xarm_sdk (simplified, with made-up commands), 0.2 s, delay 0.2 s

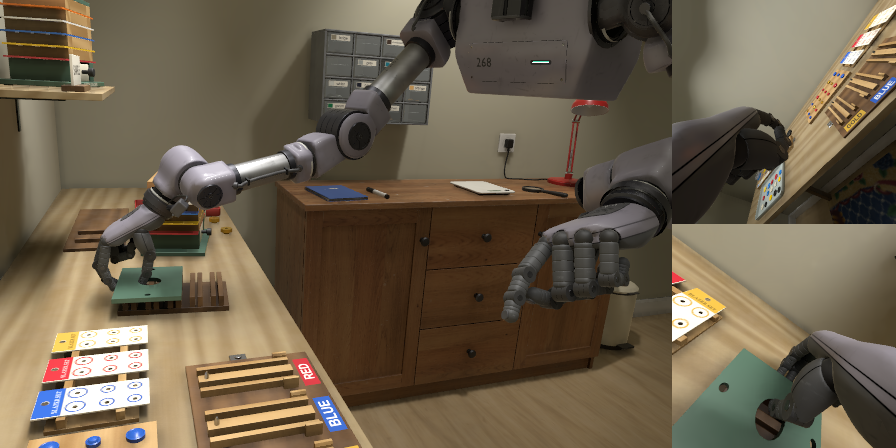R 695 -295 40, 0 0 -100, 93 -36 0, 31, tips 15 23 124, 22 69 125, 5 69 125, -11 40 61, -27 38 56. L 472 388 185, 43 30 -85, -90 25 -36, 0, tips 32 -78 94, 26 -110 121, 5 -40 64, -11 -38 59, -27 -36 54. Base. Camera 927 622 396, -58 -77 -26, -81 59 5
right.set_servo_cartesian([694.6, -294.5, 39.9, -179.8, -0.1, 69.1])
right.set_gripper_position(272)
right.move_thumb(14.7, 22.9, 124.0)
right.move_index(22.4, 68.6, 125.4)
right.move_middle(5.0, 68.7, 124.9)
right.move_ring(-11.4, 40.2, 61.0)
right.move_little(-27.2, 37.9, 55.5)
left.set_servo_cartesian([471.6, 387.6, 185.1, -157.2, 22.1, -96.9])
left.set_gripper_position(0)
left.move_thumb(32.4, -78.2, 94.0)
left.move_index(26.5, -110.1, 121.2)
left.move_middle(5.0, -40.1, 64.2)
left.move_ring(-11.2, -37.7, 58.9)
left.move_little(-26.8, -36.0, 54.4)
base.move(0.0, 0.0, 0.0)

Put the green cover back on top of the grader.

right.set_servo_cartesian([691.8, -301.4, 77.9, -179.8, -0.1, 69.0])
right.set_gripper_position(144)
right.move_thumb(16.6, 43.0, 119.0)
right.move_index(21.4, 58.0, 123.0)
right.move_middle(5.0, 59.0, 121.7)
right.move_ring(-11.4, 41.2, 57.4)
right.move_little(-27.2, 38.9, 53.0)
left.set_servo_cartesian([471.7, 387.5, 185.1, -157.2, 22.1, -96.9])
left.move_thumb(32.3, -78.2, 94.0)
left.move_index(26.7, -109.6, 121.0)
left.move_middle(5.0, -39.9, 65.0)
left.move_ring(-10.8, -37.7, 58.9)
left.move_little(-26.9, -36.0, 54.3)
base.move(0.1, -0.2, 0.0)
